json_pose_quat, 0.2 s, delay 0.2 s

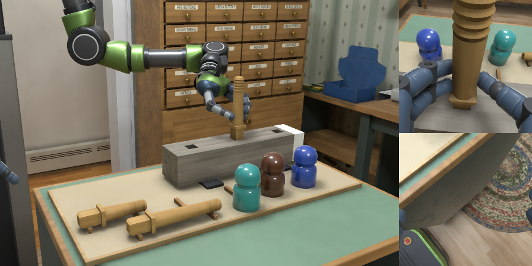R 515 -7 83, 39 43 -82, 80 -60 7, 126, tips 0 -75 146, 12 74 147, -12 74 147. L 490 539 153, 90 5 -44, 4 -100 -2, 20, tips 0 19 144, 12 -18 146, -12 -19 146. Base. Camera 1310 -27 433, -83 47 -32, 49 87 2
{"right": {"position": [0.515, -0.007, 0.083], "rotation": [0.105, -0.847, -0.436, -0.286], "gripper": 0.126, "thumb": [0.000, -0.075, 0.146], "index": [0.012, 0.074, 0.147], "middle": [-0.012, 0.074, 0.147]}, "left": {"position": [0.490, 0.539, 0.153], "rotation": [0.019, -0.849, -0.013, -0.528], "gripper": 0.020, "thumb": [0.000, 0.019, 0.144], "index": [0.012, -0.018, 0.146], "middle": [-0.012, -0.019, 0.146]}, "base": [0.000, 0.000, 0.000]}

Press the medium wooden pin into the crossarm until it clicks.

{"left": {"position": [0.489, 0.539, 0.145], "gripper": 0.005, "thumb": [0.000, -0.004, 0.134], "index": [0.012, 0.000, 0.139], "middle": [-0.012, 0.002, 0.137]}}
